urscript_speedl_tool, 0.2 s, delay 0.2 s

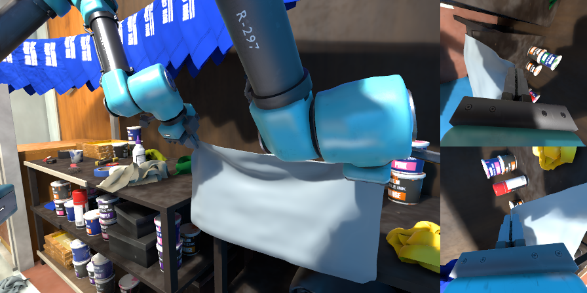R 257 81 376, 57 37 73, -23 93 -30, 2. L -78 77 615, 33 72 61, 42 -69 59, 2. Camera 999, 0 14 99, 100 2 0

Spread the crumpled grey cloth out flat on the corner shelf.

speedl(in_tool([-0.008, -0.055, 0.147, 0.00, 0.00, 0.00]), a=5) # right
rq_move(255) # right
speedl(in_tool([-0.011, 0.110, 0.125, -0.16, 0.04, -0.05]), a=5) # left
rq_move(255) # left
